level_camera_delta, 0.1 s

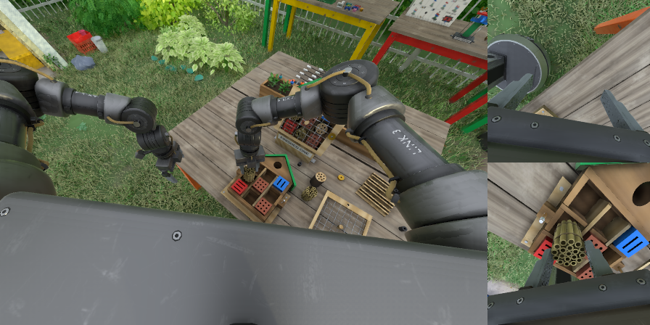R 25 626 307, 3 99 -13, 98 0 20, 51. L -281 618 312, 1 100 0, 6 0 100, 110. Base. Camera 778, 0 88 48, 100 0 0

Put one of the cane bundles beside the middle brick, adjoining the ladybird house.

R500512500500500500490 L500500500 B500500500
